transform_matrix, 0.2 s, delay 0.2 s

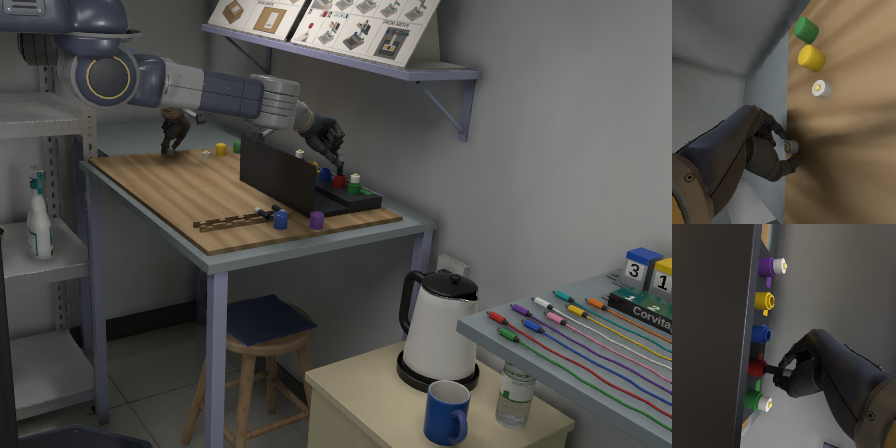R 699 49 945, 56 -45 -70, 63 78 1, 2, tips 16 35 125, 16 59 125, 7 45 63, -10 43 56, -22 42 51. L 444 544 872, -26 33 -91, -77 -64 -1, 21, tips 15 -22 124, 15 -72 125, 6 -44 74, -10 -40 66, -22 -39 60. Base. Camera -171 -1325 1368, 51 79 -34, 85 -51 8
right matrix: -0.539 0.630 0.559 0.699 0.442 0.776 -0.449 0.049 -0.716 0.005 -0.698 0.945; gripper: 0.002; thumb: 0.016 0.035 0.125; index: 0.016 0.059 0.125; middle: 0.007 0.045 0.063; ring: -0.010 0.043 0.056; little: -0.022 0.042 0.051
left matrix: 0.582 -0.770 -0.263 0.444 -0.696 -0.639 0.328 0.544 -0.420 -0.008 -0.907 0.872; gripper: 0.021; thumb: 0.015 -0.022 0.124; index: 0.015 -0.072 0.125; middle: 0.006 -0.044 0.074; ring: -0.010 -0.040 0.066; little: -0.022 -0.039 0.060
base: 0.000 0.000 0.000

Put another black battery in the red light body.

right matrix: -0.539 0.630 0.559 0.699 0.443 0.777 -0.448 0.047 -0.717 0.006 -0.697 0.940; gripper: 0.000; thumb: 0.017 0.044 0.122; index: 0.017 0.050 0.123; ring: -0.011 0.043 0.056; little: -0.022 0.042 0.050
left matrix: 0.582 -0.770 -0.261 0.444 -0.696 -0.637 0.330 0.544 -0.420 -0.010 -0.907 0.868; gripper: 0.020; thumb: 0.016 -0.022 0.124; index: 0.015 -0.071 0.125; middle: 0.006 -0.044 0.073; little: -0.021 -0.039 0.060
